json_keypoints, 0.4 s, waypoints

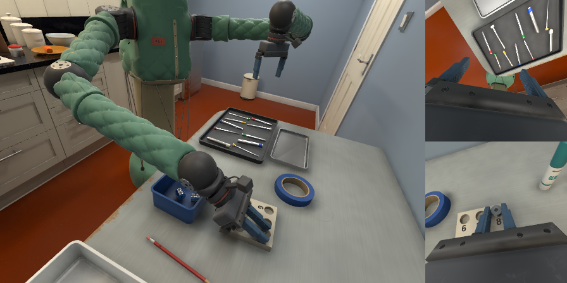R 1148 -97 36, 64 54 -54, 65 -76 0, 23. L 690 244 237, 0 0 -100, 0 -100 0, 110. Camera 1315 -370 463, -70 44 -56, 47 88 10
{"right": {"points": [1070.6, -162.3, 101.5, 1133.7, -80.7, 36.4, 1161.5, -113.5, 36.5]}, "left": {"points": [690.6, 243.6, 357.0, 690.4, 178.7, 236.9, 690.4, 308.7, 237.0]}}

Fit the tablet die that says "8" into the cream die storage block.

{"right": {"points": [1070.4, -161.6, 100.2, 1127.0, -73.1, 34.3, 1167.4, -121.2, 34.4]}, "left": {"points": [690.7, 243.3, 356.8, 690.6, 178.4, 236.7, 690.6, 308.4, 236.9]}}
